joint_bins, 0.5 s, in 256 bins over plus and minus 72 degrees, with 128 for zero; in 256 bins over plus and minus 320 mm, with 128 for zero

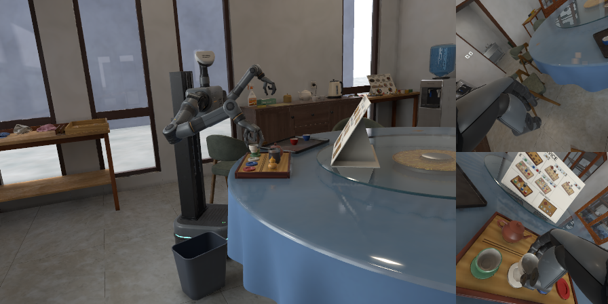R joints -18 58 24 127 53 -77 25, 460 -466 860, 0 1 -100, 99 -16 0, 40, tips 17 17 123, 26 74 124, 6 73 124, -13 42 57. L joints -17 68 60 117 81 -100 10, 375 554 1047, -1 0 -100, -99 -11 1, 22, tips 17 -28 123, 25 -66 125, 6 -66 124, -13 -40 67. Torso joints 524. Base. Camera 820 -2041 1212, -29 93 -23, 96 29 -7

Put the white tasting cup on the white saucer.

127 127 128 128 127 128 128 67 128 128 128 128 128 128 128 128 128 128 128 128 128 128 128 128 128 128 128 60 128 128 128 128 128 128 128 128 128 128 128 128 128 128 128 128
